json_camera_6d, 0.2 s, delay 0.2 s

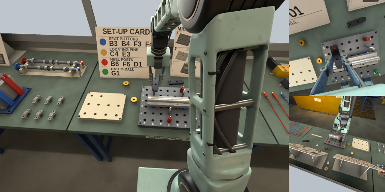R 58 -72 701, 0 62 78, 100 2 -2, 28. Base. Camera 625, 0 -63 -77
{"arm": {"position": [0.058, -0.072, 0.701], "rotation": [0.029, -0.782, 0.623, 1.000, 0.020, -0.021], "gripper": 0.028}, "base": [0.000, 0.000, 0.000]}

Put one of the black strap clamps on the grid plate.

{"arm": {"position": [0.051, -0.064, 0.709], "rotation": [0.072, -0.780, 0.621, 0.997, 0.054, -0.049], "gripper": 0.018}, "base": [0.000, 0.000, 0.000]}
